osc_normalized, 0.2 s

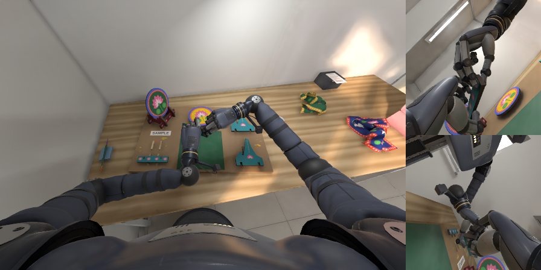R 459 -18 160, -1 72 -70, -61 54 57, 4, tips 15 36 124, 23 55 125, 7 55 125, -10 42 56, -22 42 51. L 497 39 134, 82 13 -55, -57 18 -80, 27, tips 16 -18 106, 16 -76 107, 6 -43 73, -10 -41 61, -22 -40 57. Camera 123 0 616, 58 0 -82, 0 -100 0

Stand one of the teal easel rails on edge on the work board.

[-0.015, -0.041, -0.076, -0.055, -0.134, -0.028, 1.00, 0.000, 0.000, 0.000, 0.000, 0.000, 0.000, 0.000, 0.000, 0.000, 0.000, 0.000, 0.000, 0.000, 0.000, 0.000, -0.051, 0.075, -0.001, 0.049, 0.099, 0.018, 0.44, 0.000, 0.000, 0.000, 0.000, 0.000, 0.000, 0.000, 0.000, 0.000, 0.000, 0.001, 0.009, -0.001, 0.001, 0.007]
